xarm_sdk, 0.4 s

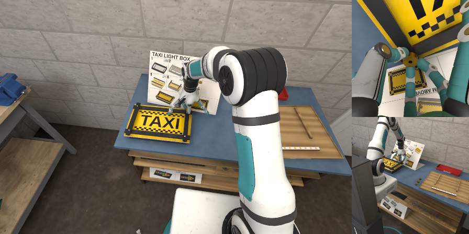R 604 215 89, 1 1 -100, 99 15 1, 21, tips 0 -18 146, 99 -32 139, 12 15 146, -11 15 146, -100 -32 140. Base. Head 8 53. Camera 16 198 796, 59 8 -80, 14 -99 0
arm.set_servo_cartesian([603.6, 215.0, 89.2, 179.6, -0.4, 98.5])
arm.set_gripper_position(112)
arm.move_thumb(0.0, -17.9, 146.0)
arm.move_index(99.2, -32.0, 139.4)
arm.move_middle(11.5, 14.8, 145.6)
arm.move_ring(-10.7, 15.0, 146.4)
arm.move_little(-100.1, -32.5, 139.9)
base.move(0.0, 0.0, 0.0)
head.move(8.0, 53.1)

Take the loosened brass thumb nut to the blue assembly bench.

arm.set_servo_cartesian([603.6, 215.5, 89.3, 179.5, 0.0, 146.7])
arm.set_gripper_position(31)
arm.move_thumb(0.0, -6.3, 140.0)
arm.move_index(90.0, -28.8, 144.9)
arm.move_middle(5.9, 7.6, 141.1)
arm.move_ring(-3.7, 5.8, 140.7)
arm.move_little(-100.3, -32.5, 140.0)
base.move(-0.1, 0.1, 0.0)
head.move(7.9, 53.1)
